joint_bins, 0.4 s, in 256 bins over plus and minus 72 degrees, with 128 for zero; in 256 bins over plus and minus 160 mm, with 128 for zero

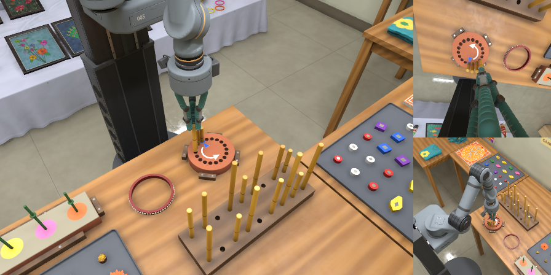R joints 50 -60 40 134 -2 6 -41, 430 -74 154, 1 0 -100, 76 -65 1, 11. Torso joints 863. Base. Camera 879 -428 752, -49 44 -75, 67 74 -1

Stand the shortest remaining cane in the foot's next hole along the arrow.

128 127 135 126 128 122 131 14 128 128 128 128
